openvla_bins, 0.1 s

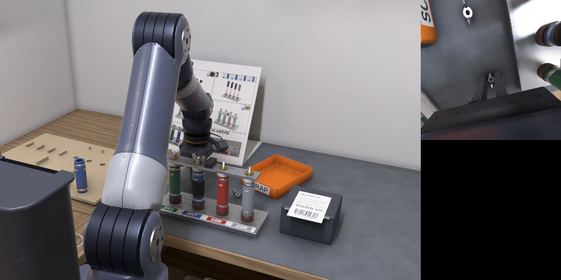R -36 118 1304, -1 92 40, -40 36 -84, 18. Camera 652, 1 -91 -41

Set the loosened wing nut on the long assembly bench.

128 128 128 128 128 128 55
